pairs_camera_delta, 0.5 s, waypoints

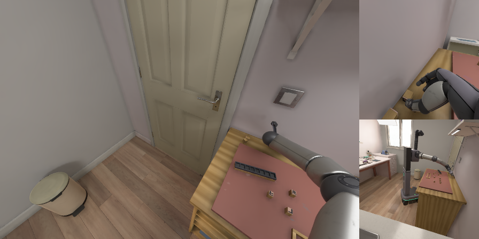R 559 142 685, 35 20 92, 86 33 -40, 23, tips 13 14 104, 13 64 105, 5 37 62, -8 34 55. Base. Head 0 40. Camera 1443, 0 -76 -64

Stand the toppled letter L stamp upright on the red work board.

position x=+5 y=+7 z=+10 rotation rx=-0.1 ry=+0.0 rz=+0.0 grip=-7 thumb thumb_x=+0 thumb_y=+5 thumb_z=+0 index index_x=+0 index_y=-5 index_z=+0 middle middle_x=+0 middle_y=+0 middle_z=+0 ring ring_x=+0 ring_y=+0 ring_z=+1 | base forward=+0 left=+0 turn_left=+0.0 | head pan=+0.1 tilt=+0.0
